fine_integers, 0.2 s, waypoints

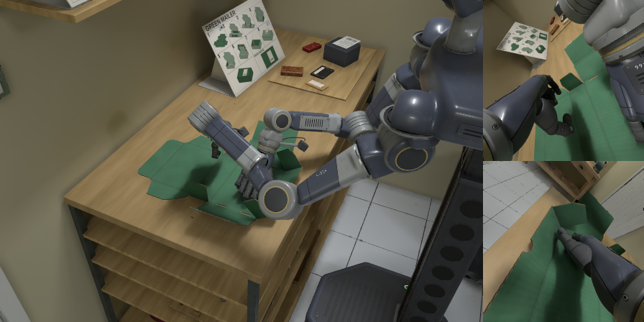R 442 135 817, 2 2 -100, 9 100 2, 0, tips 64 95 80, 23 81 105, 5 82 107, -13 78 106, -32 69 91. L 593 92 913, 11 -5 -99, -13 99 -7, 30, tips 17 -16 107, 16 -79 108, 6 -44 74, -10 -40 66, -21 -39 59. Base. Camera 71 1046 1762, 33 -70 -64, -90 -43 0
44218,13525,81714,1489,31230,373,0,6412,9531,7969,2343,8064,10476,515,8224,10737,-1337,7826,10586,-3195,6866,9116,59329,9215,91333,-2002,30271,-918,2971,1656,-1635,10677,1575,-7852,10800,601,-4360,7417,-1017,-3981,6600,-2128,-3916,5931,0,0,0

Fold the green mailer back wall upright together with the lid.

44069,13190,80703,1523,31373,-82,0,6401,9558,7933,2345,8052,10472,454,8500,11356,-1334,7815,10581,-3231,6943,9091,60982,11937,94561,-2160,30114,-1726,2887,1628,-1569,10738,1583,-7804,10779,602,-4360,7425,-1032,-4000,6533,-2061,-3897,5989,-21,3,2
